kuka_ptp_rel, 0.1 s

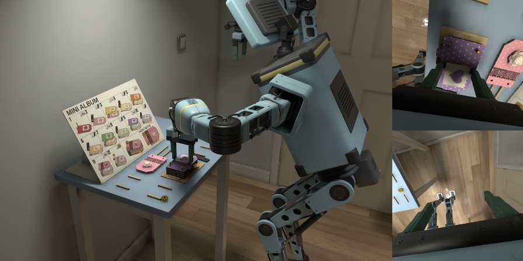R joints 13 137 32 108 -46 82 -144, 439 -305 286, 0 0 -100, 0 -100 0, 110. L joints 134 83 -108 125 89 -86 -49, 389 397 59, -1 0 -100, 100 0 -1, 62. Torso joints 354. Base. Camera -253 1552 813, 41 -80 -44, -89 -45 0

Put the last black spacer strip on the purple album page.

R: PTP_REL {A1 -0.61, A2 -0.06, A3 -0.23, A4 0.26, A5 -0.30, A6 -0.58, A7 0.06}
L: PTP_REL {A1 0.29, A2 -1.48, A3 -0.06, A4 1.36, A5 0.61, A6 -0.09, A7 1.76}
L: GRIP(75.8)
SET_torso({t1 4.1})
